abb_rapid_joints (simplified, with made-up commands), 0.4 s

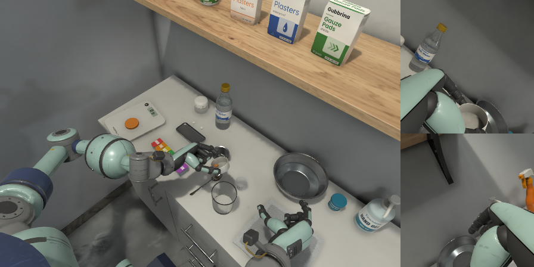R joints 35 29 -24 141 14 -94 101, 530 -137 1058, 58 62 -52, 76 -64 9, 57, tips 15 -3 124, 15 96 125, 6 43 74, -10 40 66. L joints 50 50 -58 136 14 -63 142, 529 73 1011, 44 -84 -33, -86 -50 11, 26, tips 23 -20 124, 13 -78 125, 6 -45 63, -10 -43 56. Torso joints 347. Camera 226 -186 1647, 43 46 -78, 71 -70 -2
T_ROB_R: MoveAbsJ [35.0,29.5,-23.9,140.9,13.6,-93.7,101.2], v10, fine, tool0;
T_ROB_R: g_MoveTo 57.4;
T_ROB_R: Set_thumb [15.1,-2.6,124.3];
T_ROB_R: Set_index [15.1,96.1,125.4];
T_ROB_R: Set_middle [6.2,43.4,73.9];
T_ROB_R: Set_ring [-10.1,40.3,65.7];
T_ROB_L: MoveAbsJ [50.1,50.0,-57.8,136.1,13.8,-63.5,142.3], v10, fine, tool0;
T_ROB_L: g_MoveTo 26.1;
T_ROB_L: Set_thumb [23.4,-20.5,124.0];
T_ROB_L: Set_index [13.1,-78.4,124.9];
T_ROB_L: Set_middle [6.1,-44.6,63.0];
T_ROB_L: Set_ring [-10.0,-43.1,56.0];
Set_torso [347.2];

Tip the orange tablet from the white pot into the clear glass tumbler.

T_ROB_R: MoveAbsJ [37.6,30.6,-20.1,138.4,18.2,-100.7,102.3], v100, fine, tool0;
T_ROB_R: g_MoveTo 57.3;
T_ROB_R: Set_thumb [15.2,-2.0,124.3];
T_ROB_R: Set_index [15.0,96.6,125.2];
T_ROB_R: Set_middle [6.2,43.9,73.2];
T_ROB_R: Set_ring [-10.2,40.9,65.3];
T_ROB_L: MoveAbsJ [57.1,46.1,-64.4,137.0,16.4,-78.9,131.8], v80, fine, tool0;
T_ROB_L: g_MoveTo 11.4;
T_ROB_L: Set_thumb [20.4,-59.5,110.1];
T_ROB_L: Set_index [20.1,-38.4,112.0];
T_ROB_L: Set_middle [6.1,-44.2,63.0];
T_ROB_L: Set_ring [-9.9,-42.6,56.0];
